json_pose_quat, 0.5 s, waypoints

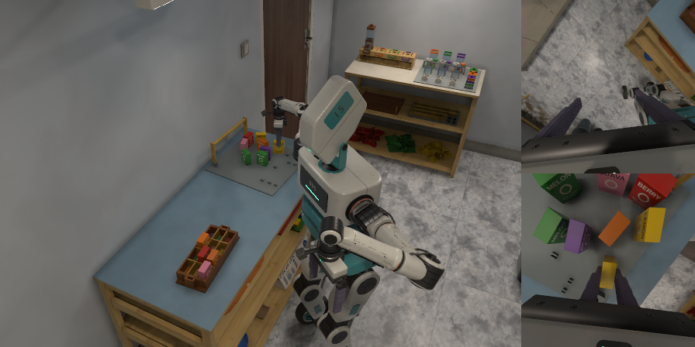R -105 -798 74, 0 0 -100, -52 -86 0, 29. L 330 399 376, 0 0 -100, 0 -100 0, 128. Base. Camera 830 1096 1481, -31 -73 -61, -91 41 -2
{"right": {"position": [-0.105, -0.798, 0.074], "rotation": [0.001, 0.963, -0.268, 0.001], "gripper": 0.029}, "left": {"position": [0.330, 0.399, 0.376], "rotation": [0.000, 1.000, 0.000, 0.000], "gripper": 0.128}, "base": [0.000, 0.000, 0.000]}

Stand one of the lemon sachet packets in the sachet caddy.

{"right": {"position": [-0.096, -0.792, 0.145], "rotation": [0.001, 0.964, -0.264, 0.001], "gripper": 0.027}}
